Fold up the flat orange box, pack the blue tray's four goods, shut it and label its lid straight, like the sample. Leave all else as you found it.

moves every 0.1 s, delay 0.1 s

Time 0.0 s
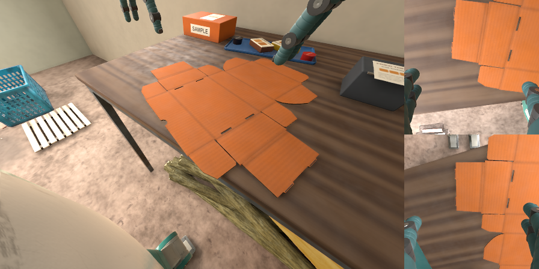C551 R540512284500600500435500576126t500425646i512574647m488574647e583467225 L463515361499600500565501424126t500575645i512426647m488426647e397448328 E549551

hold
R500505500e501507502 L500505500499500501500e502498501
R500515500499500501500e505521505 L499514500e505494502
R499525499498500502500e508536510 L500523500499500501500e505509503
R500527500e510541512 L502527500499500501500e501535504
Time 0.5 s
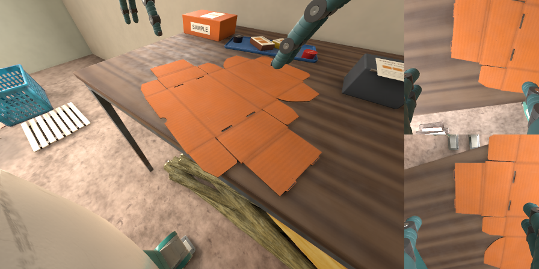C551 R539514284499600498435500576126t500425646i512574647m488574647e584467226 L462516360498600499565501424126t500575645i512426647m488426647e398444328 E549551

R500526501500500500500e509539512 L501527501e495555503
R500520500e508532511 L499521502e493556500
R499517500501500499500e506529510 L499517501501500499500e495550499
R500515500e505526509 L501514501502500499500e497543499
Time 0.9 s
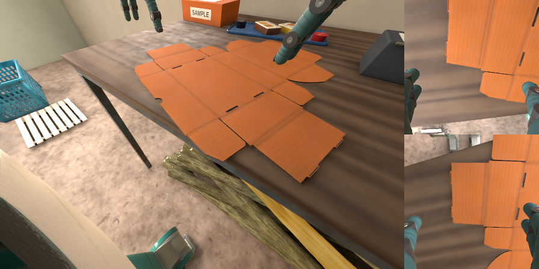C551 R540511284498600498435500576126t500425646i512574647m488574647e589471231 L463514361497600498565500424126t500575645i512426647m488426647e398449330 E549551

R501512500501500499500e504523509 L501512501e499539499
R501506501501500499500e503519510 L501507500501500499500e500534499
R501500501501500499500 L501501500e499520499
R500498500 Le500505500
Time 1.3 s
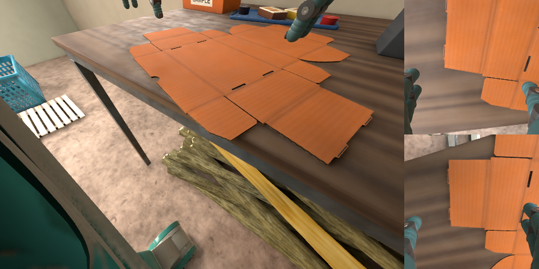C551 R541505286499600500435500576126t500425646i512574647m488574647e592471236 L465508362499600500565501424126t500575645i512426647m488426647e398456330 E549551

L501499501
R500504499499500500500 L500502500500500500500
hold
E427500
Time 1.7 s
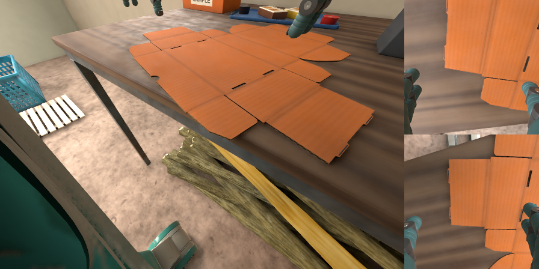C551 R541505285500600500435500576126t500425646i512574647m488574647e592471236 L465508362500600501565501424126t500575645i512426647m488426647e398458330 E549551

hold
hold
hold
hold
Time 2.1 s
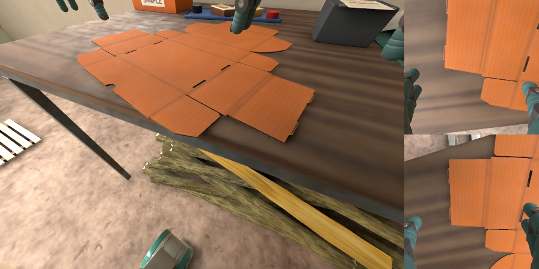C551 R527505294500600500419500558126t500425646i512574647m488574647e588471258 L434508350500600500581501442126t500575645i512426647m488426647e377458303 E535551

hold
R500478500t500506500i500494500m500494500e504473505 L500479500t500493500i500507500m500507500
R500460500t500512500i500488500m500488500e507450507 L500461500t500488500i500512500m500512500e502485504
R500469500t500511500i500489500m500489500e505461504 L500469500t500489500i500511500m500511500e502485503
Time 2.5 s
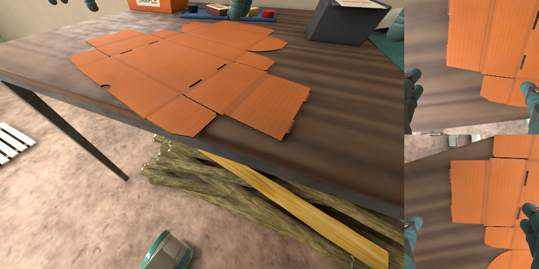C551 R526501294500600499418500557126t500427646i512572647m488572647e588467260 L433504349500600500582500443126t500573646i512428647m488428647e376457301 E534551

R500490499t500509499i500490499m500490499 Lt500491500i500511500m500511500
R500500500t500507500i500489500m500489500 Lt500493500i500511500m500511500
Rt500506500i500489500m500489500 Lt500494500i500511500m500511500
Rt500506500i500488500m500488500 Lt500494500i500511500m500511500
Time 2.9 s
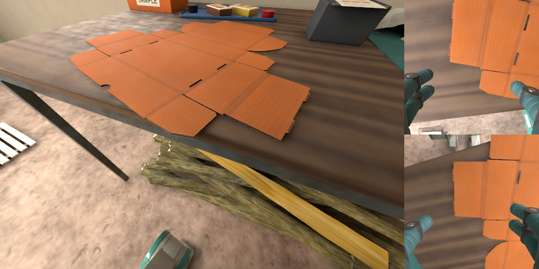C551 R526493294500600500418500557097t500441646i512555647m488555647e590457261 L433496349500600500582501443097t500559646i512445647m488445647e376453302 E534551

Rt500507500i500489500m500489500 Lt500494500i500511500m500511500
Rt500507500i500489500m500489500 Lt500493500i500511500m500511500
Rt500508500i500488500m500488500 Lt500492500i500511500m500511500
Rt500509500i500488500m500488500 Lt500491500i500512500m500512500 B498503499
